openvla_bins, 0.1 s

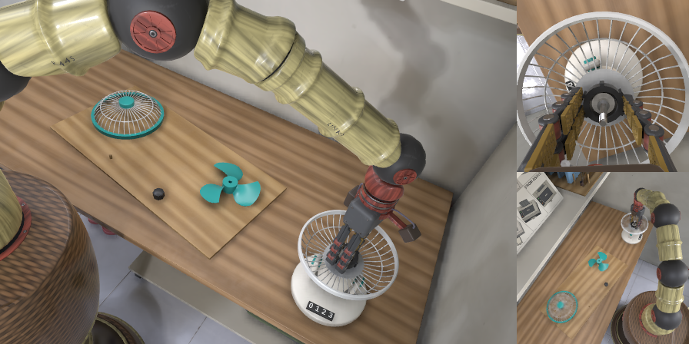R 185 168 842, -13 68 72, 72 -43 54, 52. Camera 866, 12 -68 -72

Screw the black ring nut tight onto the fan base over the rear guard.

128 128 128 123 155 156 81
